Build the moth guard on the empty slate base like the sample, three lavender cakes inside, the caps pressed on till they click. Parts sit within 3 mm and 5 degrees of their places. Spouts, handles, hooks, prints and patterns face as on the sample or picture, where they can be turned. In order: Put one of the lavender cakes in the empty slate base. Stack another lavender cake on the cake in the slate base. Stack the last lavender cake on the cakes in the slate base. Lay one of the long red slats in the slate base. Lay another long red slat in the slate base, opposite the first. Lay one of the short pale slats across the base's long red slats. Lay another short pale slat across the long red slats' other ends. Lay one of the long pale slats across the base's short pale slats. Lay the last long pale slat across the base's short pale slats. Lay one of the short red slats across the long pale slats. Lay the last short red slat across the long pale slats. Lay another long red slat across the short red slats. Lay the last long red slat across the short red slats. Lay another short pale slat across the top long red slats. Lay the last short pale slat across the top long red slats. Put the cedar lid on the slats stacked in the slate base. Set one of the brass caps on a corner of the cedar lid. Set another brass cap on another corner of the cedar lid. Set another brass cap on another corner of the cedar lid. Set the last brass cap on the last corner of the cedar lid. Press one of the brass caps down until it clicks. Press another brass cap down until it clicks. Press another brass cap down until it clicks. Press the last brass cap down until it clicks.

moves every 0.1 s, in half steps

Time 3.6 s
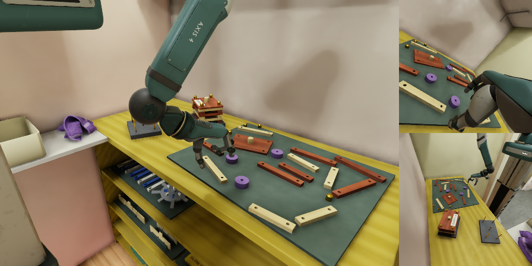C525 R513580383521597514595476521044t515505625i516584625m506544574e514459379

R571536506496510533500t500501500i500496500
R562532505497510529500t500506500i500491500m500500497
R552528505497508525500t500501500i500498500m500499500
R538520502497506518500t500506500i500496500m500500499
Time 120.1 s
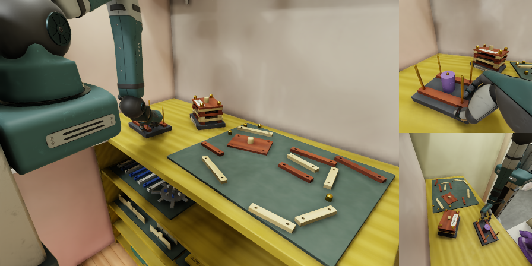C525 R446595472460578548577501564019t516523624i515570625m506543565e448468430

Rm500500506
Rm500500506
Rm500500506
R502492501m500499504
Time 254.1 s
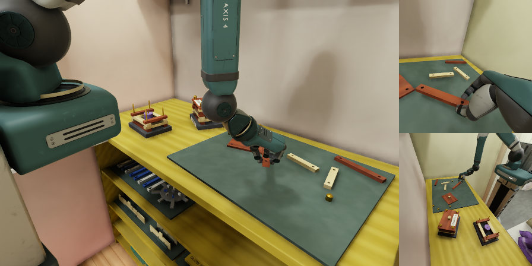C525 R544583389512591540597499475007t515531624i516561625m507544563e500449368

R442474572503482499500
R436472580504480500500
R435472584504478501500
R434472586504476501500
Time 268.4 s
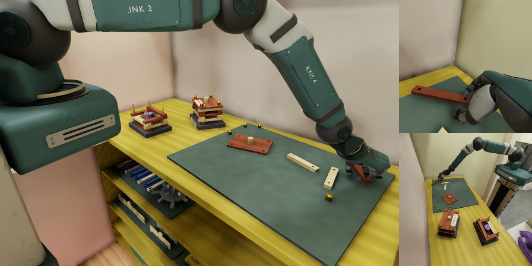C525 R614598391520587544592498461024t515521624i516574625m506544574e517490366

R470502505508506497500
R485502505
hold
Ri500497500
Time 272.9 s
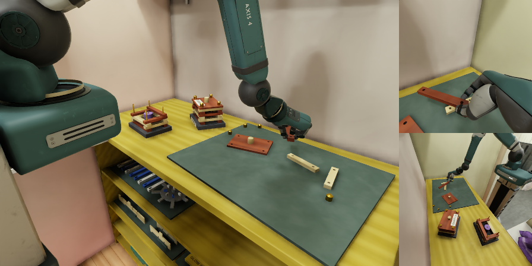C525 R569576411516584552596499473007t515531625i516560626m506545563e500453376

R406480553502486501500
R406482553502484501500
R405482555502484501500
R405480555504482501500
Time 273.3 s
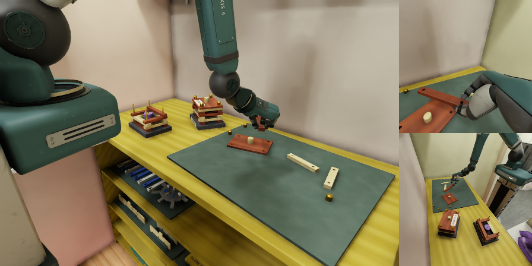C525 R549572421510583555599499484007t515531625i516560626m506545563e492446382

R405480555504482501500
R403480555502480501500
R405480555502480501500
R405480555504480501500
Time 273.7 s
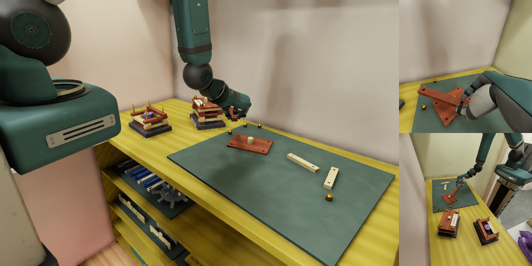C525 R526567432501582557600500499007t515531625i516560626m506545563e483441388

R405482555504478501500
R403482555502476501500
R403480555502476501500
R403480555504476501500
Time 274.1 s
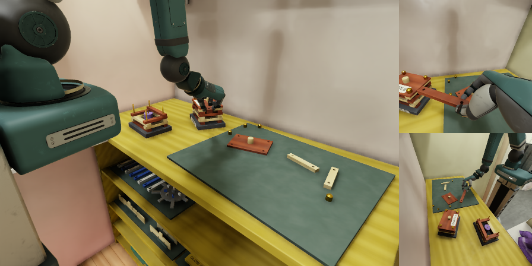C525 R508564441492581558599500514007t515531625i516560626m506545563e473436393

R405480555504476501500
R403484556504474501500
R403486556502474501500
R401492556501474503500
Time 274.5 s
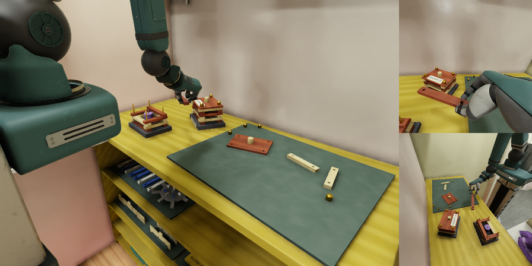C525 R485560453480580556594500534007t515531625i516560626m506545563e462433397

R402494554503474503500
R401498556503474503500
R403500556502474501500
R403500555502474501500
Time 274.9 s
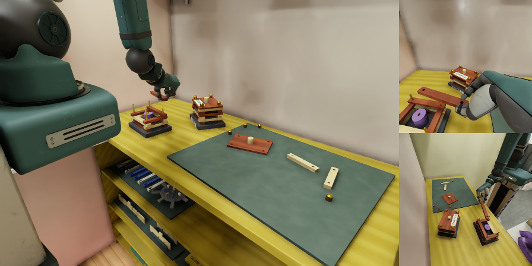C525 R465560464469579552586500551007t515531625i516560626m506545563e453433402

R404502553501474503500
R413512547501478503500
R426528540501482503500
R456542524
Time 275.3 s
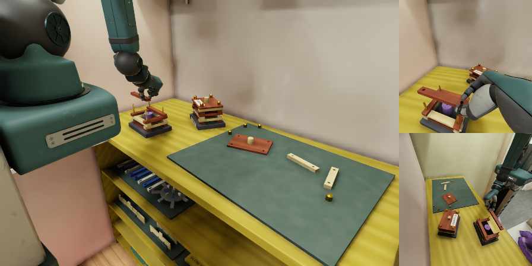C525 R449562471461579548578501562007t515531625i516560626m506545563e445437408

R483548511502496501500
R496538500
R500524500
R500510500
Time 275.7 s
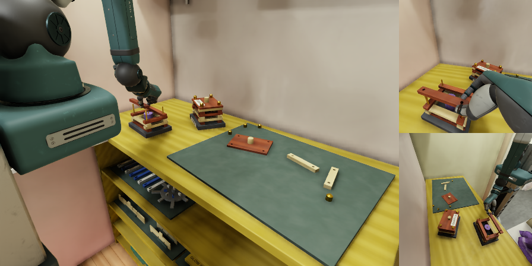C525 R447571473460578548577501564007t515531625i516560626m506545563e445444415

hold
hold
hold
R500500500
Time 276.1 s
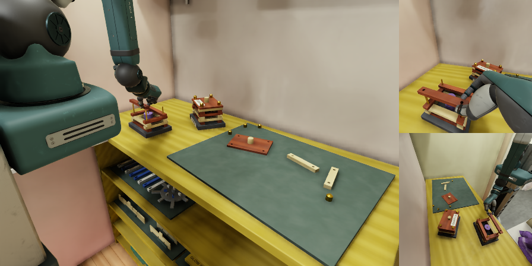C525 R447571473460578548577501564007t515531625i516560626m506545563e445444416

hold
hold
R500502500
R500506500
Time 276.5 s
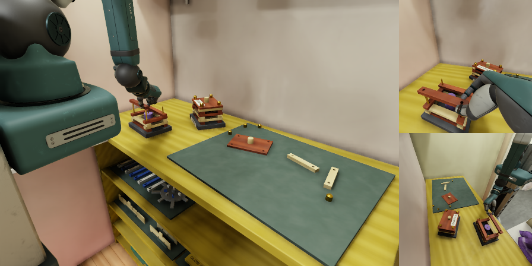C525 R447571473460578548577501564007t515531625i516560626m506545563e445444416

R500510500
R500512500
R500512500
R500512500
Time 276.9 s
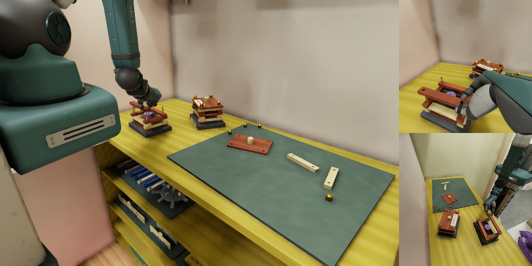C525 R447574473460578548577501564007t515531625i516560626m506545563e446446418

R500508500
R500504500
R500502500
hold
hold
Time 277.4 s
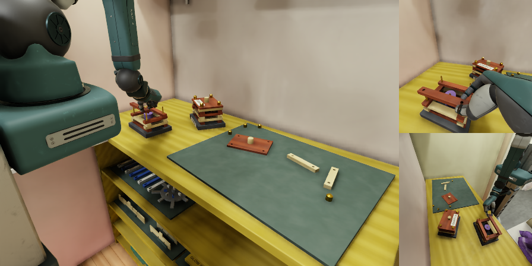C525 R447575473460578548577501564007t515531625i516560626m506545563e446448419

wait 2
R500506500499498497500
R500512500
R500520500
R500528500
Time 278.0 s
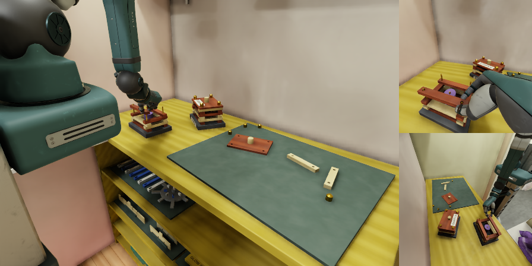C525 R447576473460579547577500564007t515531625i516560626m506545563e446450420

R501532498
R500530500
R500520500
R501512498
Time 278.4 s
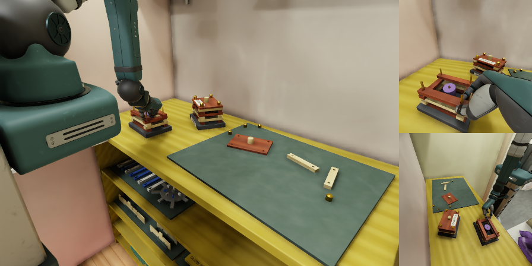C525 R447583473460579547577500564007t515531625i516560626m506545563e447456424

R500506500
R500502500
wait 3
Rt501505499i501495499
Rt499500500i500499500
Rt500498500i500502500
Rt500496500i499504500
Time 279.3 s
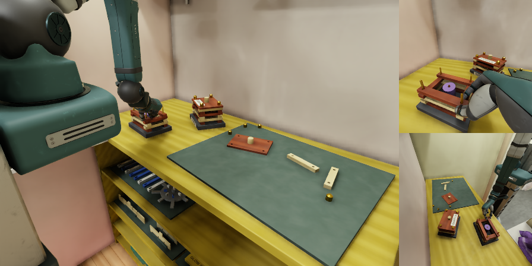C525 R447584473460579547577500564010t515529625i516562626m506545563e447456424

Rt500491499i499511499m500500502
Rm500501504
Rt500496500i500506500m500500505
Rm500498508
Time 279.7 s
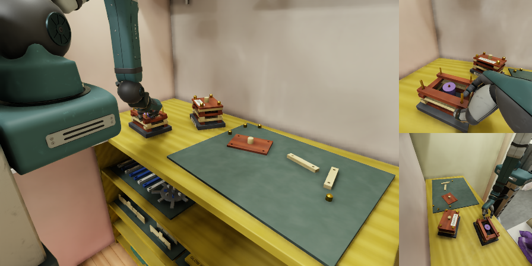C525 R447584473460579547577500564022t515521624i515571625m506545567e447456424

Rm500498507
Rt500501500m500498504
R501492498m500500502
R504478495m500500502
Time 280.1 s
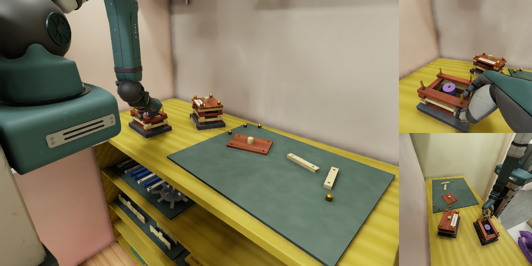C525 R447583472460579547577500564020t515522624i515571626m506543572e447456424

R508456490500502500500m500501502
R510434485
R523430479500504496500
R545448473495504490500
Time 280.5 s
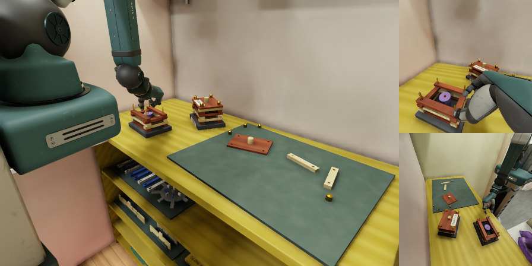C525 R450571469462579548578499563020t515522624i515571626m506544574e447444415

R569476467493504484500t500498500i500502500
R583498464491504479500
R591514460488502476500
R595518460488502476500
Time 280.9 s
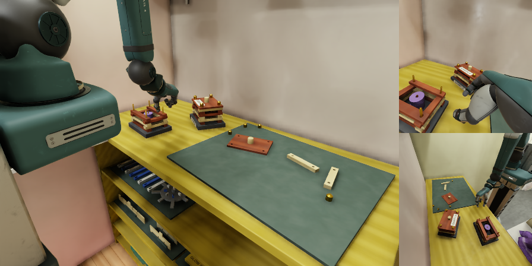C525 R466570462475587543579492561023t515521624i515573626m506544574e455441409

R597518461485502477500
R598516459485502477500
R596516458485502477500
R598518459485502479500
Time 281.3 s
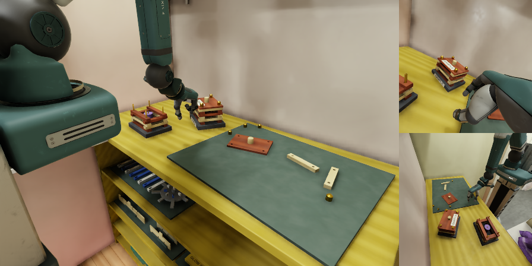C525 R487574454491593535577485562023t515521624i515573626m506544575e466443406

R598518459482502480500
R598518459482500480500
R596516458481498482500
R596516458479498481500
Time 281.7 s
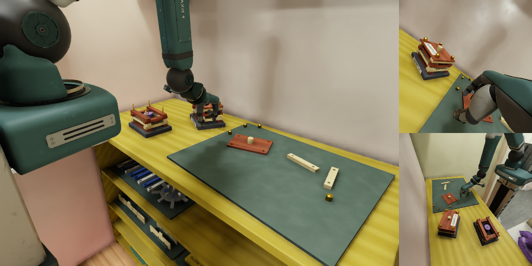C525 R508578446505597522575482564023t515521624i515573626m506544575e476445402

R598518459479498483500
R598518459481498484500
R598518459481496484500
R596518458478494485500
